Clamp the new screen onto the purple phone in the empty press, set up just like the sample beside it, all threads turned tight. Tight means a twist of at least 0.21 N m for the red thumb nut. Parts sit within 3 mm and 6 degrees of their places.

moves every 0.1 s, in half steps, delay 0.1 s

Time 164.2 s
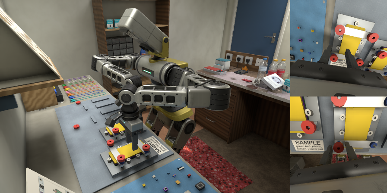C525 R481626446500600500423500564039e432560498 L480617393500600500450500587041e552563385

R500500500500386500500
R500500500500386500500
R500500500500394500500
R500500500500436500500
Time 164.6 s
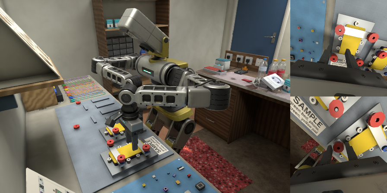C525 R481626446500600500401500483039e432563498 L480617393500600500450500587041e552563385

R500500500500488500485
R500500500500546500500
R500500500500592500500e502486501
R500502500500610500500
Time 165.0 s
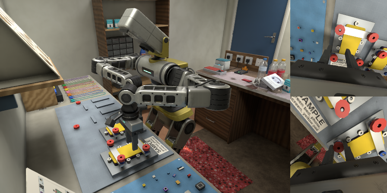C525 R481626446500600500401500490029e432564498 L480617393500600500450500587041e552563385

R500502500500612500492
R500502500500614500500
R500502500500614500500
R500502500500614500500
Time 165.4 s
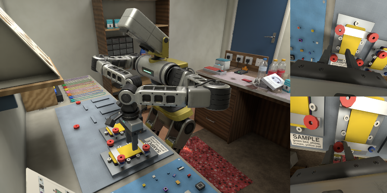C525 R481626446500600500427500569029e432561498 L480617393500600500450500587041e552563385

R500500500502614501500e507480500
R500502500500614500500
R500502500500614500500
R500502500500614500500
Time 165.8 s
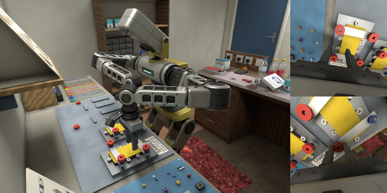C525 R481626446500600500505500600029e433557498 L480617393500600500450500587041e552563385

R500502500500614500500
R500502500500612500500e510478499
R500502500500612500500
R500502500501614498500
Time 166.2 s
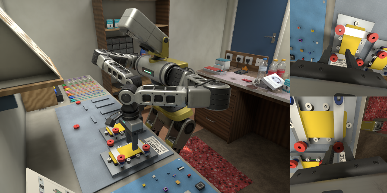C525 R481626446500600500579500561029e435553498 L480617393500600500450500587041e552563385

R500502500500614500500
R500502500500614500500e516472500
R500502500501614498500
R498502499502614501500
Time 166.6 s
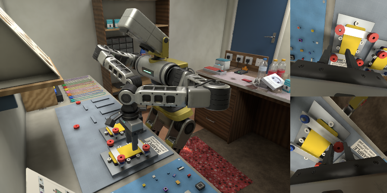C525 R481626446500600500598500479029e437548498 L480617393500600500450500587041e552563385

R498502499502614501500
R498502499500614500500
R498502499500612500500
R498502499500612500500
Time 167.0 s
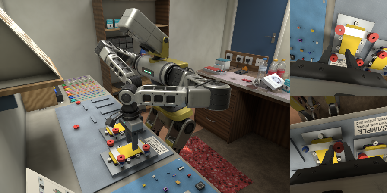C525 R481626446500600500548500412029e441542498 L480617393500600500450500587041e552563385

R498502499500614500500
R498502499500614500500
R498502499500606500500
R498502499500566500500
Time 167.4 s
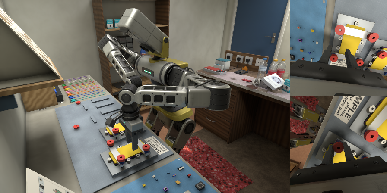C525 R481626446500600500465500406029e447535498 L480617393500600500450500587041e552563385

hold
L498500499
R498502499502500501500
hold
hold
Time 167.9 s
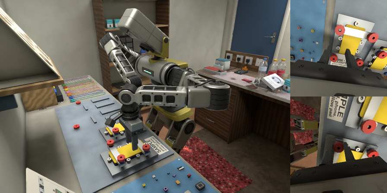C525 R481626446500600500447500415029e449533498 L480617393500600500450500587041e552563385

R498502499500450500510
R500502500500402500500
R500500500500386500500
R500498500500384500500
